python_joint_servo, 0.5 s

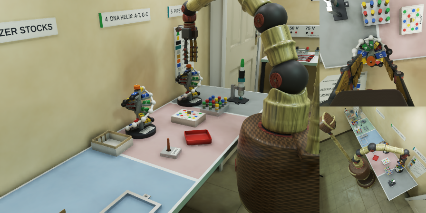R joints 52 29 17 63 1 71 153, 469 -559 268, 1 0 -100, 43 90 1, 60. Torso joints 165. Base. Camera 231 1060 603, 24 -90 -35, -97 -24 -5
arm.servo_j([0.910, 0.500, 0.289, 1.099, 0.009, 1.243, 2.676])
arm.gripper.move(0.060)
torso.move(0.165)
base.move(0.000, 0.000, 0.000)

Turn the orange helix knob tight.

arm.servo_j([0.911, 0.261, 0.326, 1.303, 0.009, 1.245, 2.674])
